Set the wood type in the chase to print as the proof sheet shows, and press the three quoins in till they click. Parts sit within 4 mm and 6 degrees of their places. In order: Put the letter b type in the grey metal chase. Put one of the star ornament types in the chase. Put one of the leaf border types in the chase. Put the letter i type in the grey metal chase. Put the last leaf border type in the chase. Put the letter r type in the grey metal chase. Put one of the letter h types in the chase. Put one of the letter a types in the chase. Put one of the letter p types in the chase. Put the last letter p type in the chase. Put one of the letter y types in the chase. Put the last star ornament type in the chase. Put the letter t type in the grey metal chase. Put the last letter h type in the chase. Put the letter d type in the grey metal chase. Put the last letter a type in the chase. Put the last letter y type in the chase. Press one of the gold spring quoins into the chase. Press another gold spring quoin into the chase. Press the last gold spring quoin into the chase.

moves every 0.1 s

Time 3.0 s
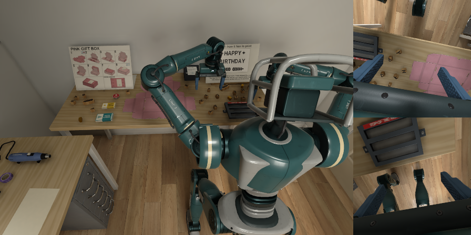C547 R615661436500600500600500502110e683617409 L538640433500600500400500499110e475599394

B533539502
B533540502
B534540501
B534541502
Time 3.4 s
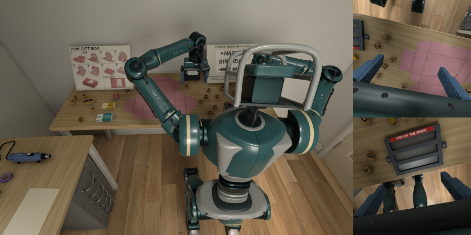C547 R597661450501600500600499502110e665617423 L521640447500600500400500498110e458599407

B534540502
B533540502
B532539501
B531538501
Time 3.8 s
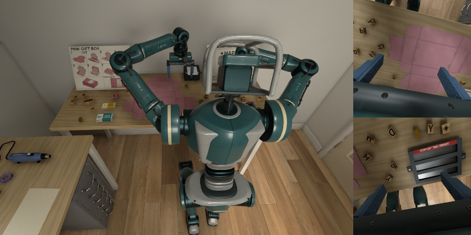C547 R579661464501600500600499503110e648617437 L503640460500600500400500498110e440599420

B530536502
B529534502
B528533501
B526531501
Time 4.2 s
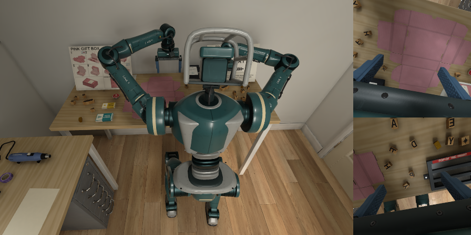C547 R564661476501600500600499503110e632617450 L487640472500600500400500498110e425599432

B524529501
B522526501
B520524501
B517521501
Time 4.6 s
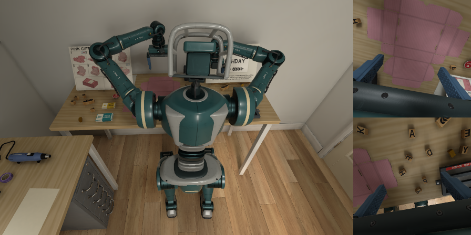C547 R551661486501600500600499504110e620617459 L475640481500600500400500497110e413599441

B514517501
B512514501
B509511501
B507508500
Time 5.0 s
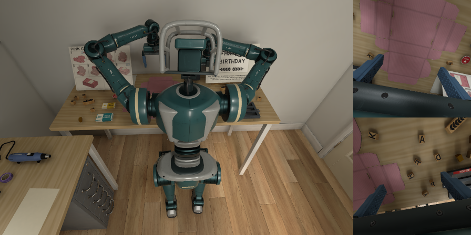C547 R545661491501600499600499504110e614617464 L468640486500600500400500497110e406599445

B504505500
hold
hold
hold
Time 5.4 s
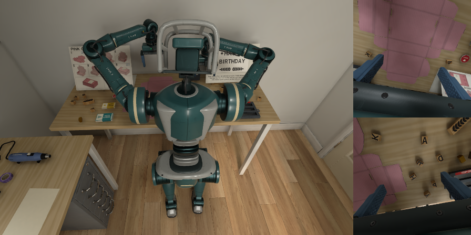C547 R543661492501600500600499504110e612617465 L467640487500600500400500497110e405599446

hold
hold
R507501499500508500460 L492503500500491500460
R516503497500518500460 L483506500500481500460
